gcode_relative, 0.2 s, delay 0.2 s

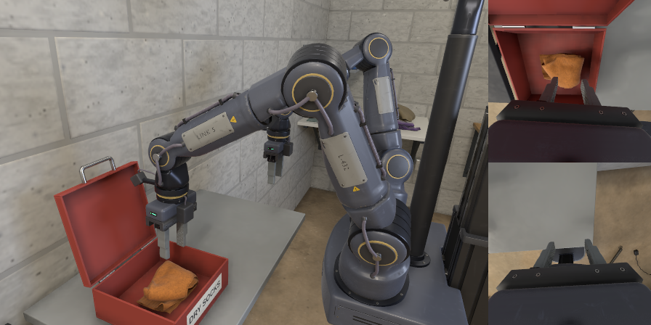R 375 -89 952, 1 0 -100, -1 -100 0, 59. L 470 320 916, 2 2 -100, -9 -100 -2, 45. Base. Camera 82 844 1355, 37 -86 -35, -91 -40 3

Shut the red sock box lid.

T2 G91 G1 X4.4 Y6.4 Z27.2 A1.6 B-1.2 C-7.8 S45.2
